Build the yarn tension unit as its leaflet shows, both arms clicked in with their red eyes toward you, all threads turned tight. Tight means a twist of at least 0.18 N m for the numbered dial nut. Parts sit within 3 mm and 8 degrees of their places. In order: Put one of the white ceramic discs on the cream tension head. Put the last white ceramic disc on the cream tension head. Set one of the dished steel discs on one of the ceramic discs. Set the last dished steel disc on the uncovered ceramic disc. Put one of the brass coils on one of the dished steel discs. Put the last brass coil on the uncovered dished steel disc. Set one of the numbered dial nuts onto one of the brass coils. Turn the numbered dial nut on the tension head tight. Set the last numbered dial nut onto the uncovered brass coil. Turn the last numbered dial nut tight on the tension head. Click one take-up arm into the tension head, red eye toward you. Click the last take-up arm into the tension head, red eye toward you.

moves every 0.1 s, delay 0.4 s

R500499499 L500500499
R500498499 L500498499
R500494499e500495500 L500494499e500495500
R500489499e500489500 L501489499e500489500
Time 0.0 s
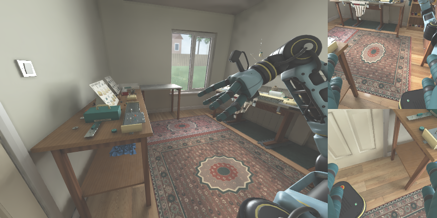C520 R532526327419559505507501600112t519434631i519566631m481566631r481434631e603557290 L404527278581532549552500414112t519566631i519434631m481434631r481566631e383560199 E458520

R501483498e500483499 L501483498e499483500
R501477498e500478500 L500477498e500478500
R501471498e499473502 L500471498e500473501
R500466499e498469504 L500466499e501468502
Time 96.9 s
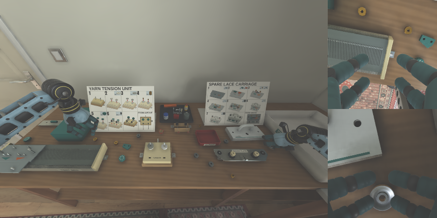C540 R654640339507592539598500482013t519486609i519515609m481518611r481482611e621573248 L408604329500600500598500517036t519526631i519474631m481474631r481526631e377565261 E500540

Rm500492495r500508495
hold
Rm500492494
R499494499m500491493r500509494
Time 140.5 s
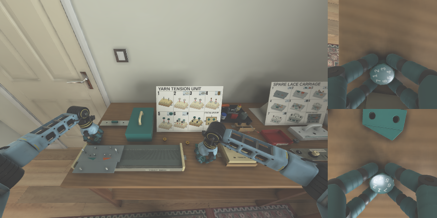C540 R550646318500600500600500500008t519487630i519511631m481514631r481485631e608586268 L394646347500600500598500517010t519513631i519487631m481486631r481515631e387579271 E500540

R500454499500494500500 L500452499500494500500
R500456499500481500500t500502499 L500449499500481500500
R501464499500466500500t500503499i500495497m500495498r500506497 L501452499500467500500i501506498m501506498
R501471499500456500500 L503455499499457500500t500497500r501494498
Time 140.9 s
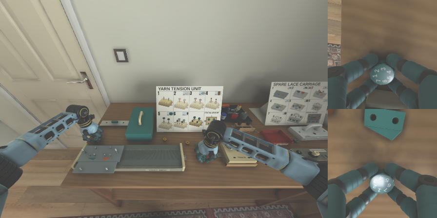C540 R550641318500600500600500500008t519487630i519511631m481514631r481485631e608584268 L394641347500600500598500518010t519513631i519487631m481486631r481515631e386577270 E500540

R501474499500453500500i500495498 L506458498499453500500
R500475500500452500500 L513461495499452500500
R500475501499452500500 L520465492500452500500t499497499m501506498r501494498
R499475503499452500500 L528472489500452500500
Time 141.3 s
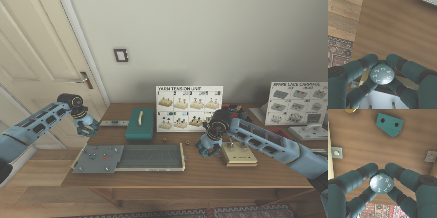C540 R550626318500600501597500526008t519487630i519511630m481514630r481485631e610579270 L394624347500600501591500542009t519513631i519487631m481486631r481515631e384572270 E500540

R499475505500452500500 L535480488499452500500
R499476508500452500500 L539488487499453499500
R499478510500452500500 L542494486499453499500
R498481514500452500500 L542498485499452499500
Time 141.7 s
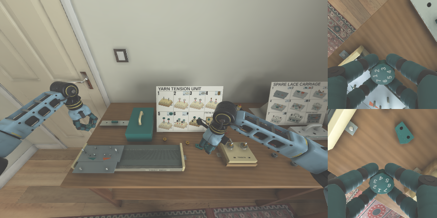C540 R549616318500600500561500579007t519488630i519511630m481514630r481485631e609575272 L399609345500600501547500588009t518512631i519487631m481487631r481515631e384569270 E500540

R496484517500452500500e490483516 L542499485499452500500
R496487520500453500500 L542499485499452500500e506499508
R496491521500455500500e489483515 L543499485500452499500e506497509
R498495515501469500500 L543499485500452499500e507495510
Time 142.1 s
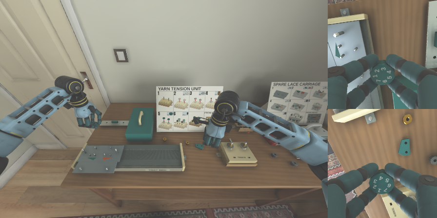C540 R549609321500600500516500599007t519488630i519511630m481514630r481485631e607572275 L411606341500600500500500600009t518512631i519487631m481487631r481515631e385570271 E500540

R499498507501484500500 L543499485500452499500e509495512
R500500501501495500500 L543499485499453499500e510494513
Rt499501500i500496499m500496499r500505499 L542498485499453499500e511492514
L539499486499456499500e512494514
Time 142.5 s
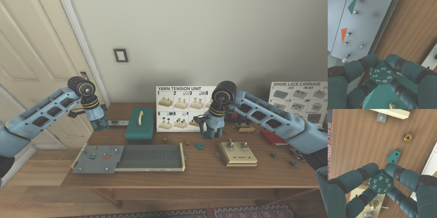C540 R548604328500600499461501592007t519488630i519511630m481514630r481485631e604567280 L426605336499600500445499583009t518512631i519487631m481487631r481515631e386570273 E500540

L535499488500461499500e512497513
L523500492500474499500e510499510
L512501495e506499506
hold
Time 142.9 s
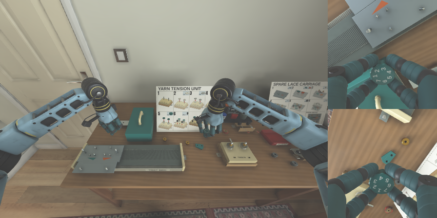C540 R547604330500600500454500589008t519487630i519511631m481514630r481485631e604567280 L440604331500600500409500541009t518512631i519487631m481487631r481515631e389568278 E500540

Li500504498m500505498r500495498
Lt500498499m500504499r500496499
hold
R500500499 B500495500
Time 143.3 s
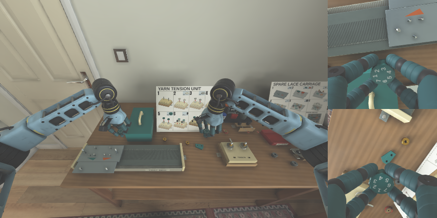C540 R547604329500600500454500589008t519487630i519511631m481514631r481485631e604567280 L447604329500600500401500513009t518512631i519487631m481487631r481515631e391568280 E500540

Li500503499 B500486500
B500476500
B500466500
B500457500
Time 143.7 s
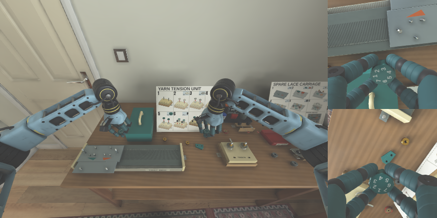C540 R547604329500600500454500589008t518487630i519511631m481514631r481485631e604567280 L447604329500600500401501513009t519513631i519487630m481486631r481515631e392568280 E500540

B500449500
B500443500
B499438500
B499435500
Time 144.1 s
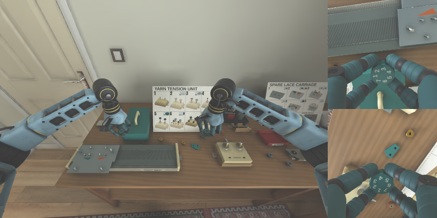C540 R548604330500600500454500589008t519487630i519511631m481514631r481485631e608567280 L448604329501600500401501513009t519513631i519487630m481486631r481515631e395568280 E500540

B500433500
B500433500
B500435500
B500438500
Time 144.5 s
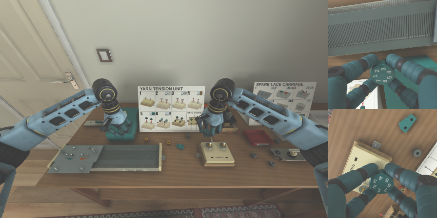C540 R547604329500600500454500589008t519487630i519511631m481514631r481485631e604566280 L448604329501600500401501513009t519513631i519487630m481486631r481515631e392568279 E500540

L499500498500499500500 B500443500
L498501499 B499449500
B500456500
B500464500
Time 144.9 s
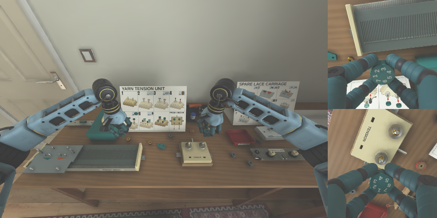C540 R547604330500600500454500589008t518487630i519511631m481514631r481485631e603567280 L447604329500600500401500513009t519513631i519487630m481486631r481515631e391568280 E500540

B500474501
B500485501
hold
hold
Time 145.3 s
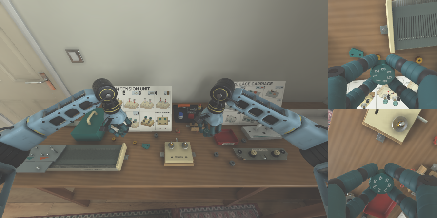C540 R547604330500600500454500589008t518487630i519511631m481514631r481485631e603567281 L447604330500600500401500512009t519513631i519487630m481486631r481515631e391568280 E500540

hold
hold
hold
hold
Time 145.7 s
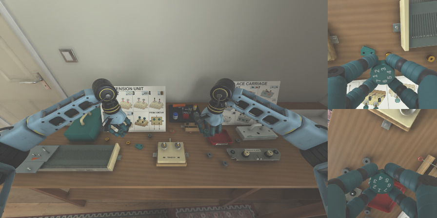C540 R547604329499600500454500589008t518487630i519511631m481514631r481485631e602566280 L447604329500600500401500512009t519513631i519487630m481486631r481515631e390568279 E500540

hold
hold
hold
hold
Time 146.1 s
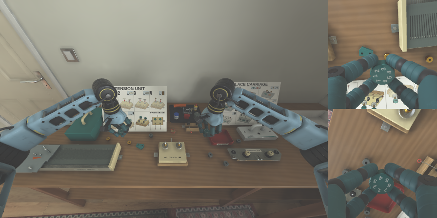C540 R547604329500600500454500589008t518487630i519511631m481514631r481485631e604567280 L447604329500600500401500512009t519513631i519487630m481486631r481515631e391568279 E500540

hold
R489503500500499500500
R476505502
R462510504500497500500
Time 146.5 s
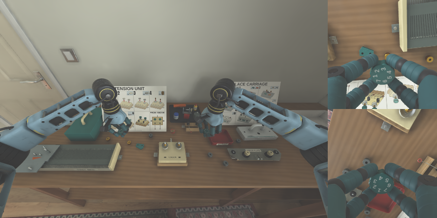C540 R547604330500600500454500589008t518487630i519511631m481514631r481485631e604567280 L447604329500600500401500512009t519513631i519487630m481486631r481515631e391568280 E500540

R455514505501497500500
R453519505501496500500
R456523504501497500500t500502499r500506498
R465524503501497500500t500503499i500495498m500495498
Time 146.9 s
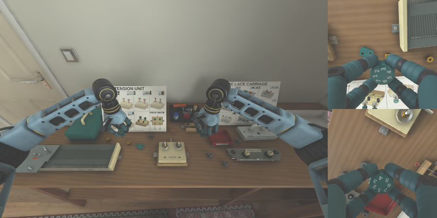C540 R541606330500600499453500588008t518487630i519511631m481514631r481485631e599567284 L447604329500600500401500512009t519513631i519487630m481486631r481515631e391568280 E500540

R475522501r500507498
R486515500
hold
Rt500502500i500497499m500496499r500505498
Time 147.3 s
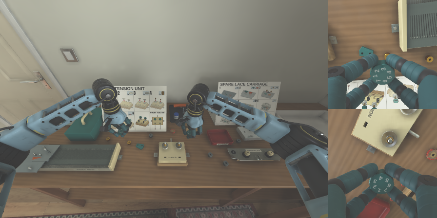C540 R526613332500600500449500586008t519487630i519511631m481514631r481485631e589570290 L447604329500600500401500512009t519513631i519487630m481486631r481515631e392568279 E500540

Lm500505498r500495498
hold
R499501499500498500500
R496504497500492500500
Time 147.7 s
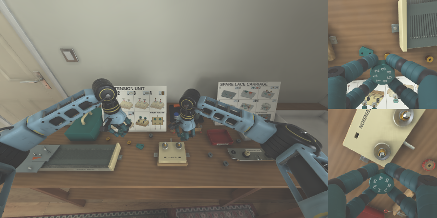C540 R522616333500600500448500586008t519487631i519511631m481514631r481485631e586572291 L447604329500600500401500512009t519513631i519487630m481486631r481515631e391568279 E500540

R492507494500485500500
R489510492500481500500
R489512492500480500500
R491514494499483500500
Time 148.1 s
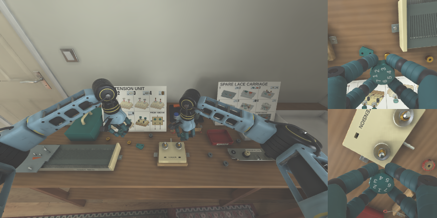C540 R522616332500600500446500584008t519487631i519511631m481515631r481485631e586572291 L447604329500600500401500512009t519513631i519487630m481487631r481515631e391568279 E500540

R494515495499488500500
R497513497500493501500
R499510498
R500507499
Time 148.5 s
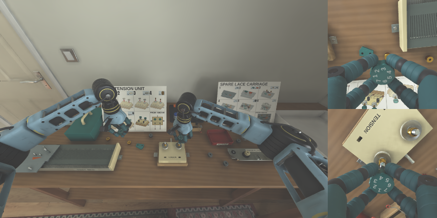C540 R518621330500600500427501569008t519488631i519511631m481515631r481485631e584573292 L447604329500600500401500512009t519513631i519487630m481487631r481515631e392568279 E500540

R501506499500500500500
R500507499
R500506499
R500505499
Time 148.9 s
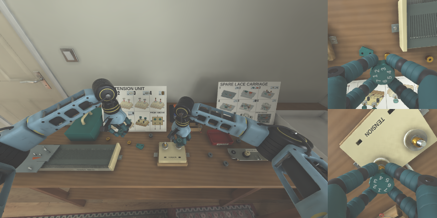C540 R517624330500600500424500566008t519488631i519511631m481515631r481485631e584575292 L447604329500600500401501512009t519513631i519487630m481487631r481515631e391568279 E500540

hold
R500502499i500495498
Rt500502499m500495498r500506498
hold
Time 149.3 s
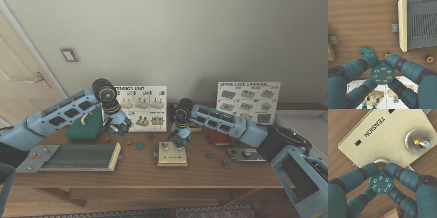C540 R517626330500600500425500566008t519487631i519511631m481514631r481485631e583575292 L447604329500600500401500512009t519513631i519487631m481487631r481515631e391568280 E500540

R500502499500504500500t500503499i500494498m500494498r500507498
R501502499500523500500i500493497r500508497
R501502499501545500500m500493497
R501502498501561500500
R501501498500567500500t499503499m500493498
R501501498500569500500
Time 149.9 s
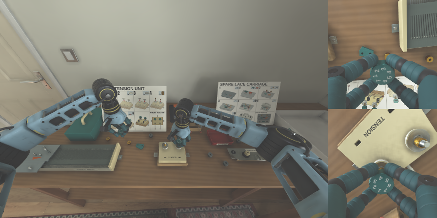C540 R517626330500600500429500571006t519488631i519510631m481514630r481486631e583575292 L447604329500600500401500512009t519513631i519487630m481487631r481515631e391568280 E500540

R500501498500570500500
R500501498500570500500e496510498
R500501498500570500500
R500502498500570500500
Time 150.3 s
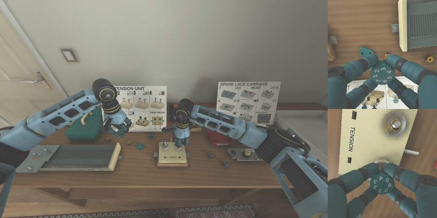C540 R517626330500600500507500600006t519488630i519510630m481514630r481486630e583577291 L447604329500600500401501512009t519513631i519487630m481487631r481515631e392568279 E500540

R500502498501570500500
R500501498501569500500
R500501498501569500500
R500501498500569500500
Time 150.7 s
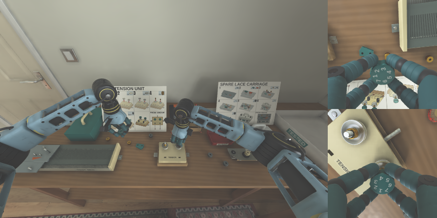C540 R517626330500600499571500570006t519488630i519511630m481514631r481487630e582581290 L447604329500600500401500512009t519513631i519487630m481487631r481515631e391568279 E500540

R500501498500570500500e498502500
R499501498500570500500
R499501498500570500500e500496502
R499501498500570500500
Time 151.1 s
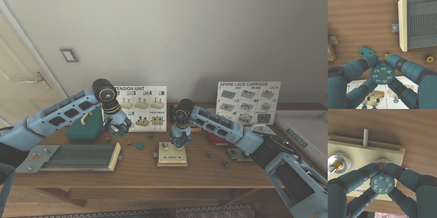C540 R517626330500600500600500496006t519488630i519511630m481514631r481487630e581584289 L447604329500600500401500512009t519513631i519487630m481487631r481515631e391568279 E500540

R499501498500570500500
R499501498500569500500e498500501
R499501499500569500500e499497502
R499501499500569500500
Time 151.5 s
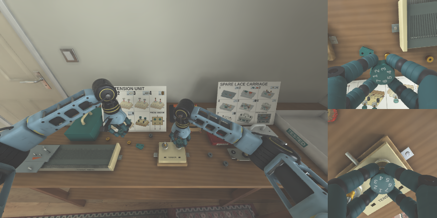C540 R517626330500600500564500424006t519488630i519511630m481514631r481487630e581584289 L447604329500600500401500512009t519513631i519487630m481487631r481515631e391568279 E500540

R499501499500570500500e500496502
R499501499500570500500
R499501499500570500500
R499501499500570500500e499497501
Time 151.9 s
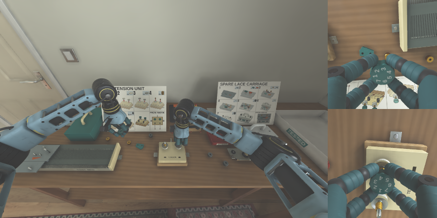C540 R517626330500600500488500401006t519488630i519510630m481513631r481487630e581584289 L447604329500600500401500512009t519513631i519487631m481487631r481515631e391568280 E500540

R500501499500570500500
R500501500500570500500
R500501499500565500500
R500501499500546500500
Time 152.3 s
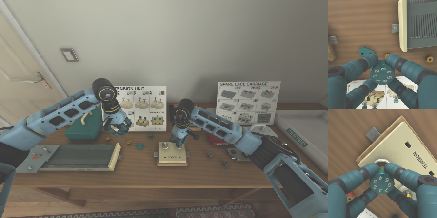C540 R517626330500600500419500442006t519488631i519510630m481513630r481486630e581585289 L447604329500600500401500512009t519513631i519487631m481487631r481515631e391568280 E500540

hold
hold
Ri500495498m500495498r500506498
Rt500502499i500496499m500497499r500505499
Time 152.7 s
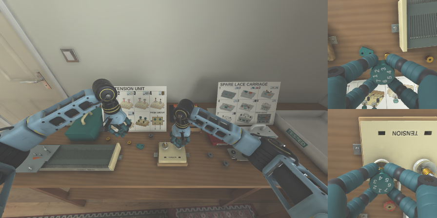C540 R517626330500600500401500513006t519488631i519510630m481513630r481486630e580587289 L447604329500600500401500512009t519513631i519487630m481487631r481515631e392568280 E500540

Ri500497499r500504499
R501501499501499500500t500499499i500500499m500499499r500502499
R501501499501495500500t500495500i500506500m500504500r500497500
R501501499501477500500t500492501i500509501m500507501r500494501
R501501499500456500500i500510501m500507501r500494501
R501501499500440500500r500494501
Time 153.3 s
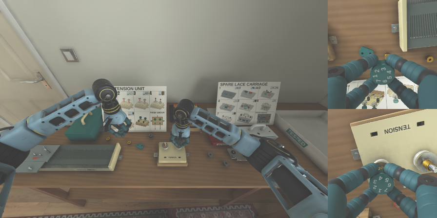C540 R517626330500600500402500520007t519487630i519511630m481514631r481486631e580587288 L447604329500600500401500512009t519513631i519487630m481487631r481515631e391568279 E500540

R501500499499434500500i500503500m500502500r500497500
R500500499500432500500r500499500
R500500499500432500500
R500501499500431500500
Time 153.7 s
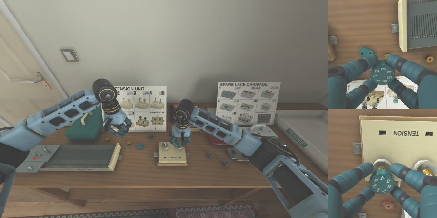C540 R517626330500600500402500478024t519480631i519520631m481520631r481480631e581585289 L447604329500600500401501512009t519513631i519487630m481487631r481515631e392568279 E500540

R501501499500431500500
R501500499500431500500
R501500499500431500500
R500500499500431500500
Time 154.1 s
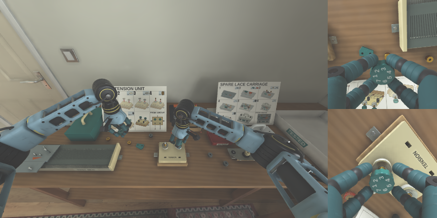C540 R517626330500600500449500414025t519480631i519521631m481521631r481479631e583581290 L447604329500600500401501512009t519513631i519487631m481487631r481515631e392568279 E500540

R500501499500431500500
R500500499500432500500
R501500499500432500500
R501500499500432500500
